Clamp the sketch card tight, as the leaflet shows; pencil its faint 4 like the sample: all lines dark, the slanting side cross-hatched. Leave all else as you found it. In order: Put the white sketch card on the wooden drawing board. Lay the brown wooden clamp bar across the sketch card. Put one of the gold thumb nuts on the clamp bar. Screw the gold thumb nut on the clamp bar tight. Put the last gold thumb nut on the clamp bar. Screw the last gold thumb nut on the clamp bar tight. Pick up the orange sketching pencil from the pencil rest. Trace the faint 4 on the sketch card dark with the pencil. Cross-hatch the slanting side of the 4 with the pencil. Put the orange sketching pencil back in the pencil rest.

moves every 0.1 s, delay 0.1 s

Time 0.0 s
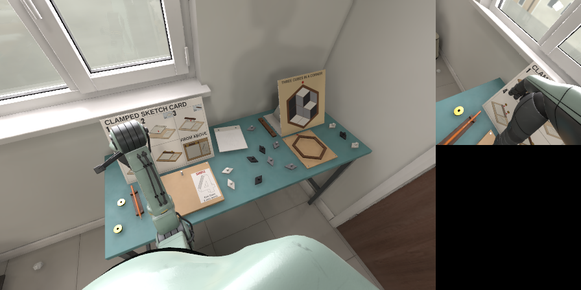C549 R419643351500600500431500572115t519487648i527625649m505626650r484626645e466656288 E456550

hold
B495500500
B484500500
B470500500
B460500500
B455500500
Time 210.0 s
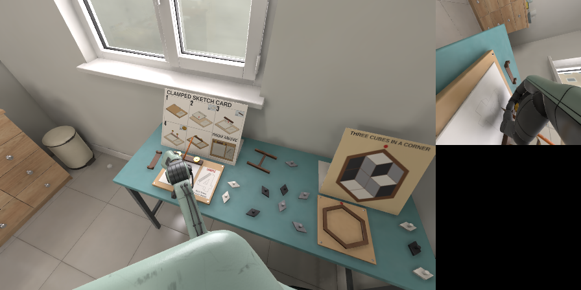C548 R456682384532577555414500551000t524545629i525564630m508554576r487552567e497665266 E568548

R508500506
R508500506
R509500507t501507497i502491494
R508500506
R503500504
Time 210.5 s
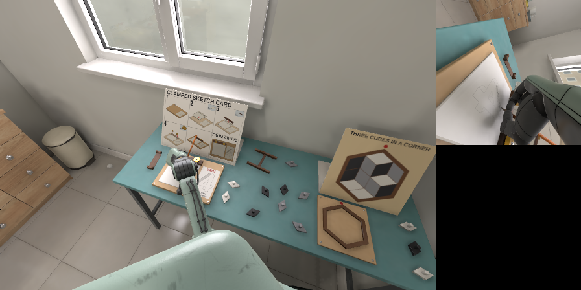C548 R460682388532577555414500551000t524545629i525564631m508554576r487552567e498665268 E568548

R499500502
R495500499
R493501495
R492501493t501508496i502490493
R491501493
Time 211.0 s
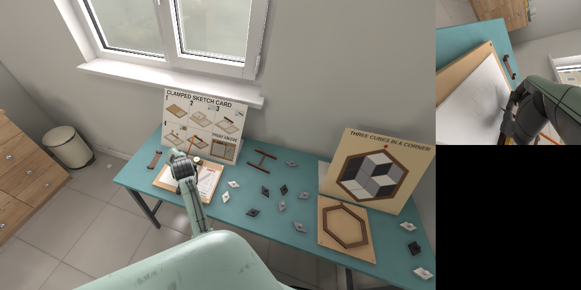C548 R459681387533577555414500551000t523545629i525564631m508554576r487552567e498664269 E568548

R491501493t502510495i503489492
R492501493t502512494i503487491
R492501493t502514493i503486490
R492501493t503516492i504484489
R492501494t503518491i504483487
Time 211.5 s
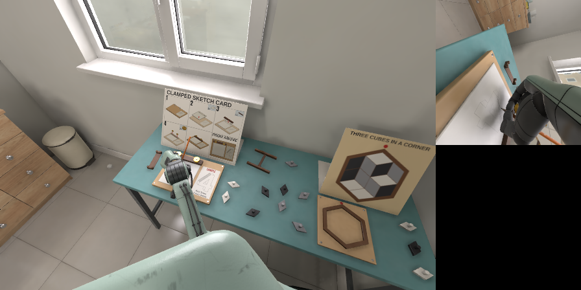C548 R454682384532577555414500551000t523545629i525564630m508554576r487552567e497665267 E568548

R492501494
R491501493
R491501493
R492501493
R493501494
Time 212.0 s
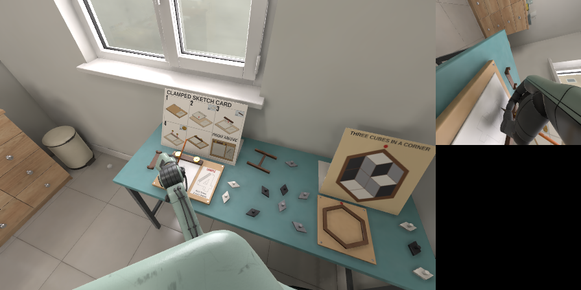C548 R449681380532577555414500551000t523545629i525564631m508554576r487552567e496665265 E568548

R495501496
hold
hold
hold
R501500499
R502500499
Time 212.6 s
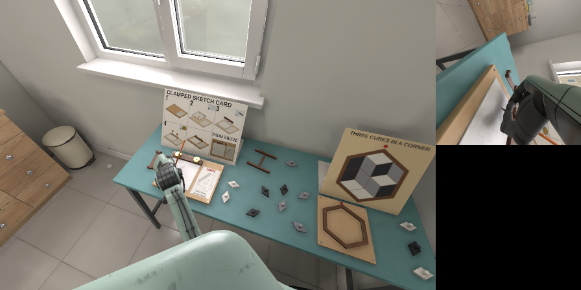C548 R448682379532577555414500551000t523545629i525564631m508554576r487552567e495665264 E568548

R504500501
R506500504t501514493i503485490m500500499
R507500505t501509496i502489493r500500499
R507500506t501507497i502491494
R506500505
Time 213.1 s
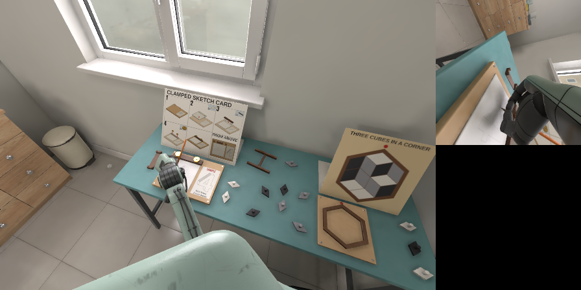C548 R450681380532577555414500551000t524545629i527564631m508554575r487552567e496665264 E568548

R506500505
R506500505
R506500505
R506500505
R507500505
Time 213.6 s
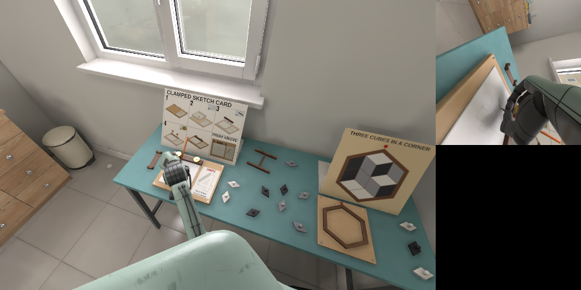C548 R454682383532577555414500551000t524545629i527564631m508554575r487552566e497665266 E568548

R507500505
R506500504
R506500504
R507500505
R507500505
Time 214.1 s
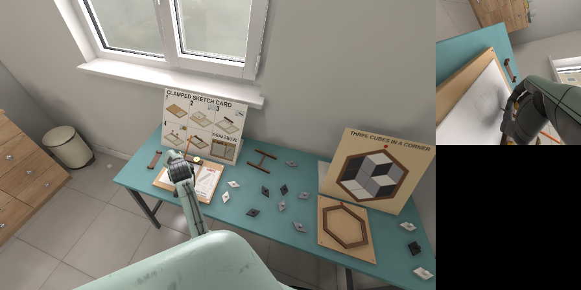C548 R457682385532577555414500551000t524545629i527564631m508554575r487552566e497665267 E568548

R506500505
R506500505
R506500504
R504500503
hold
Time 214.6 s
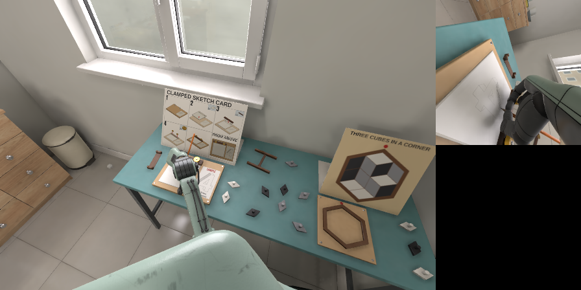C548 R461682388532577555414500551000t524545629i527564631m508554575r487552566e498665268 E568548

hold
hold
R484490497492498504500
R468482494484495508500
R456487493478493510500t502508496i501490493m500500501r500499501
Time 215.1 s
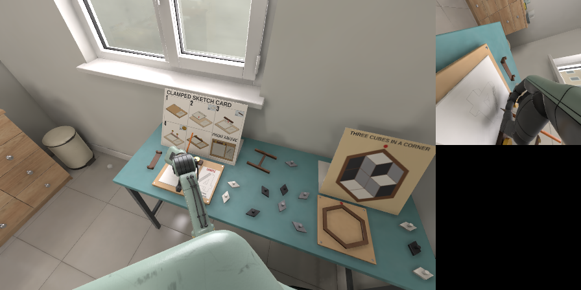C548 R456679387528582550413500549000t524545629i527564631m508554575r487552566e497663271 E568548

R450497491474492511500t502510495i501488492
R449500491473491511500t501512494i500487491
R450500491474491511500t502515492i500484488
R454500492476492510500t503517491i503483487
R460501493479492509500t503518490i503482487
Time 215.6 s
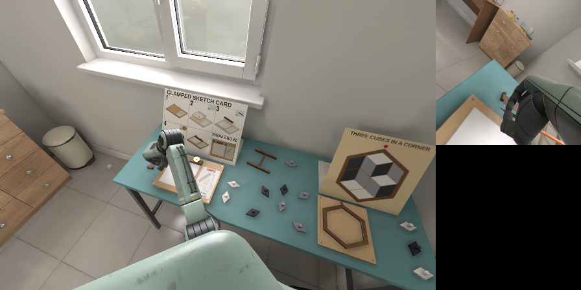C548 R429679381506599509406502534000t523545629i526564631m508554576r487551567e487651293 E568548

R466502494483493508500
R478504496489496505500i504483487
R490506498495498503500
R496504499
R499501499t502513493i503486490m500500499r500501500
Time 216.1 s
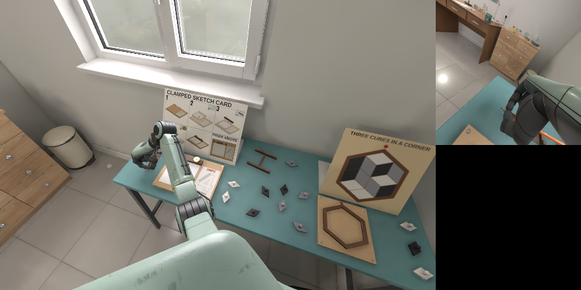C548 R416681378497599487403500525000t524545629i525564631m508554576r487551567e481640305 E568548

Rt502509496i502490493r500501499
Rt502507496i502491494
hold
hold
R500504500495496501500
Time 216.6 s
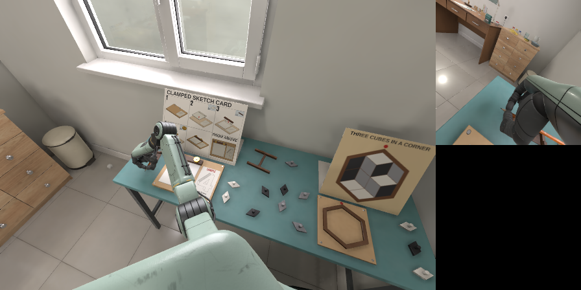C548 R416681378496599487403500525000t524545629i526564631m508554575r487552566e481640304 E568548

R499509501490492502500
R500510502491493502500t501509496m500500501r500500501
R501509501t501510495i502489492
R500508499t501512494i502487491
R500506499t502511495i503489493
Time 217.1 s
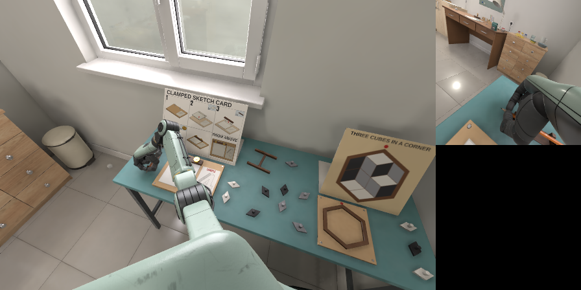C548 R416686378496597476401500516000t524545629i525564631m508554576r487552567e481632311 E568548

R500504500t501505498i501494497
Rt500499500i499500500
Ri500501500
Rt500499500
Rt500499500i500501500
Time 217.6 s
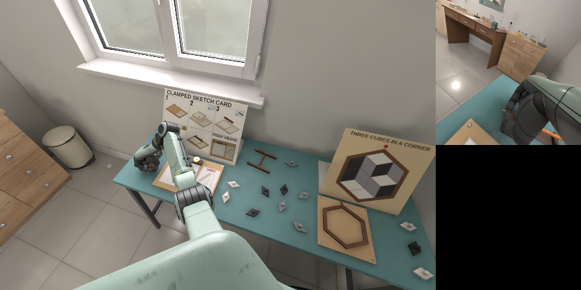C548 R415687378496597476401500517000t524544629i525564631m508554576r487552567e480632311 E568548

Rt500498500i500502500
Rt500495500i499506500m500500501r500499501
Rt499492500i498510499m500499506r500498505
Rm500500507r500497508
Rt499497500i499505500m500500507r500497508
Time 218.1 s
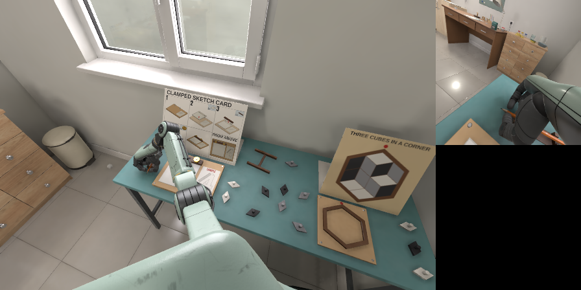C548 R415687378496597476401500517006t523538629i524573630m508553579r487551570e480632311 E568548

Rt499501500m499500507r500499506
Rm499499506r500500504
Rm500500503r500500503
Rm500500502
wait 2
R500500500503501499500
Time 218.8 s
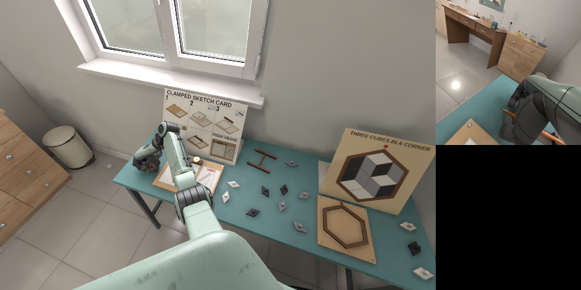C548 R415687378496597476401500517008t522537629i523576631m508553589r487548580e481632311 E568548

R500500501506502499500
R500500501506502499500
R501499501505502499500
R501500500503502499500
hold
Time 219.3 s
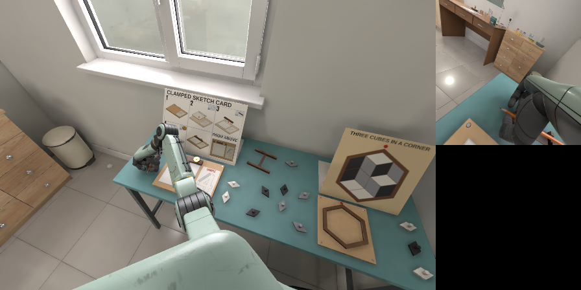C548 R416687379497599485402500520008t522537629i523576631m508553589r487548580e481637307 E568548

R500500500
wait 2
Rt500502500i500496500
Rt500504500i501495500
Ri501495500
Rt500503500i501495500
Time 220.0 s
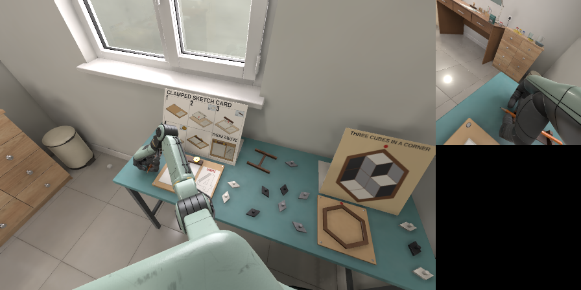C548 R416687379497599486402500521005t522539629i524573631m508553589r487548580e481638306 E568548

Rt500502500i500495500
Rt500503500i500495500
Rt500504500i500495500
Rt500504500i501495500
Rt500500499i500499499
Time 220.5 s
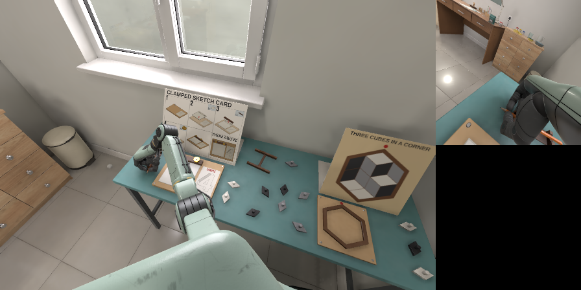C548 R416687379497599486402500521000t522543629i525566631m508553589r487548580e481638306 E568548

Rt500501498i500498498m500500499r500500499
Rt500503497i500497497m500500496r500500496
hold
Rt501503499m500500496r500500496
Rm500500496r500500497
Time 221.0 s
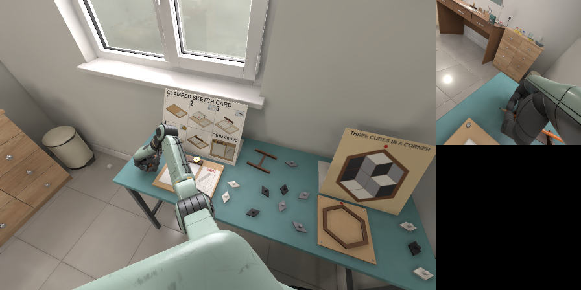C548 R416687379497599486402500521000t522545628i525564630m508553586r487549576e481638306 E568548

Rm500500496r500500497
Rt500503499m500500496r500501497
hold
Rm500500497r500501497
hold
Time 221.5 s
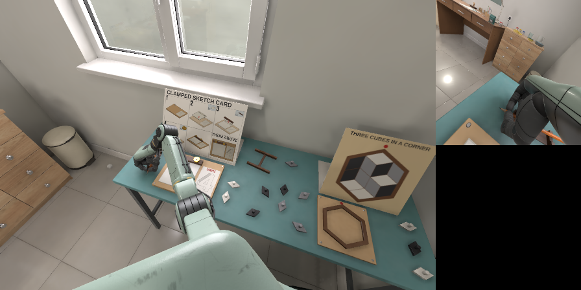C548 R416687379497599486402500521000t522545628i525564630m508553580r487549572e481638306 E568548

R500499500t501507497i502493496m500500499r500501499
R500497500t501510496i502490495m500500501r500501501
R500494500t501510495i502490494
R500492500t501511495i501489494r500500501
R500490500i502488493
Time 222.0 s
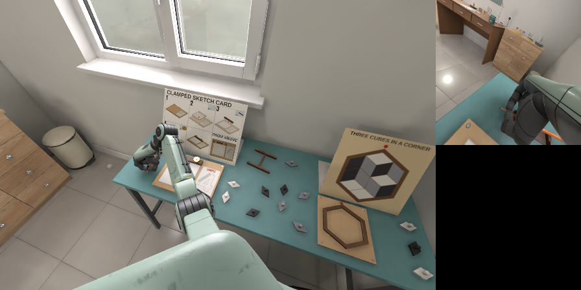C548 R416686379497599486402500521000t522545628i525564631m508553579r487551571e481638307 E568548

R500487500t502512494
R500488500i503487492
R500494500
Rt502513493i502486491m500500499r500500499
hold
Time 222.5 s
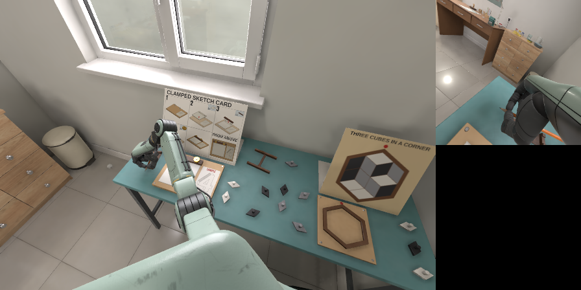C548 R416681379497599486402500521000t522546628i525564631m508553579r487550571e481637307 E568548

Rt502514492i503485489
R504495499503501499500
R512486498508503496500t503515492i504484489m500500499r500501499
R519485498513505494500
R524492498517507492500t502516491i503483488m500501499r500501498
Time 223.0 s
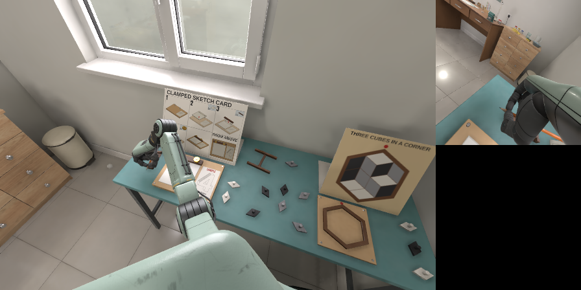C548 R419677379500600494403502524000t522546628i525564631m508553578r487551570e482640304 E568548

R527500497519508491500
R530503497522509490500t503517490i504482487m500501499
R534503497524509490500
R537504497527509490500
R539505498529510489500
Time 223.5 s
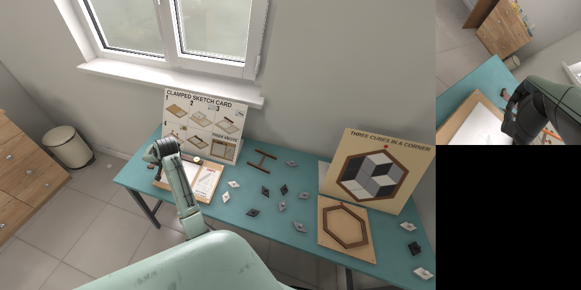C548 R437676379519593533409504541000t522546628i525564631m508554577r487552568e488656285 E568548

R532506498524508491500
R517507498514504495500
R506506499506502497500
R502504500
hold
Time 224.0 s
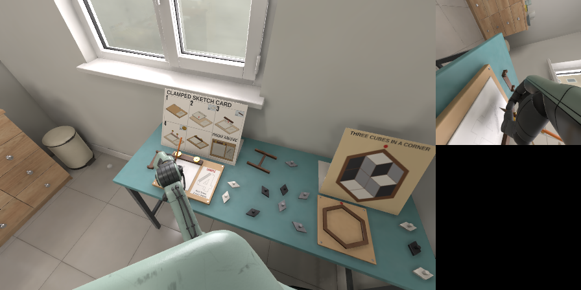C548 R448678379532577555414500551000t522546628i525564631m508554577r487552568e495665266 E568548

hold
hold
hold
R500502500
R500504499
R500504499501499500500
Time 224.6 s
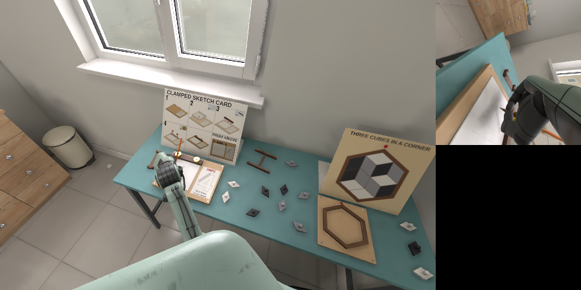C548 R449679379533577555414500551000t522546628i525564631m508554577r487552568e495665265 E568548

R500502500
R502501502500500500500
R505500504
R506500505
R506501505
